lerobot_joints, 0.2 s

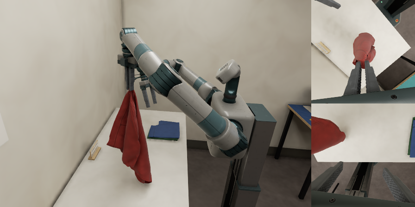R joints 116 53 -99 104 -50 95 -111, 495 -254 1252, -28 26 -92, -29 -94 -18, 108. L joints 134 12 -99 67 -50 107 -68, 575 43 1476, 0 0 -100, -81 58 0, 10. Torso joints 809. Base. Camera 347 1053 1869, 8 -90 -42, -99 -10 3
{"right_j1.pos": 115.6, "right_j2.pos": 52.8, "right_j3.pos": -99.3, "right_j4.pos": 104.3, "right_j5.pos": -49.9, "right_j6.pos": 94.6, "right_j7.pos": -110.9, "right_grip.pos": 84, "left_j1.pos": 134.3, "left_j2.pos": 12.2, "left_j3.pos": -98.9, "left_j4.pos": 67.2, "left_j5.pos": -50.2, "left_j6.pos": 107.0, "left_j7.pos": -67.7, "left_grip.pos": 8, "t1.pos": 808.6, "forward.pos": 0.0, "left.pos": 0.0, "turn_left.pos": 0.0}

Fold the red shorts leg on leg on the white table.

{"right_j1.pos": 112.9, "right_j2.pos": 52.9, "right_j3.pos": -99.9, "right_j4.pos": 100.2, "right_j5.pos": -46.8, "right_j6.pos": 93.9, "right_j7.pos": -111.1, "right_grip.pos": 82, "left_j1.pos": 134.4, "left_j2.pos": 12.2, "left_j3.pos": -98.4, "left_j4.pos": 67.7, "left_j5.pos": -50.0, "left_j6.pos": 107.2, "left_j7.pos": -75.8, "left_grip.pos": 5, "t1.pos": 809.1, "forward.pos": 0.0, "left.pos": 0.0, "turn_left.pos": 0.0}
